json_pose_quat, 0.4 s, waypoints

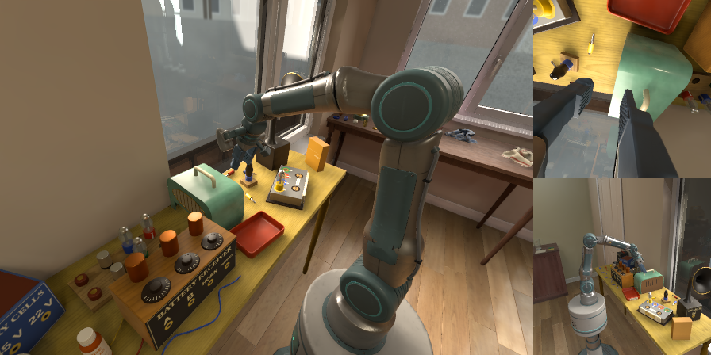R 495 -264 1208, 35 -17 -92, 44 90 0, 43. Base. Camera 227 395 1645, 19 -81 -56, -95 -29 9
{"arm": {"position": [0.495, -0.264, 1.208], "rotation": [0.192, 0.219, 0.956, -0.045], "gripper": 0.043}, "base": [0.000, 0.000, 0.000]}

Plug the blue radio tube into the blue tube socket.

{"arm": {"position": [0.596, -0.133, 1.192], "rotation": [0.213, 0.145, 0.966, -0.029]}}
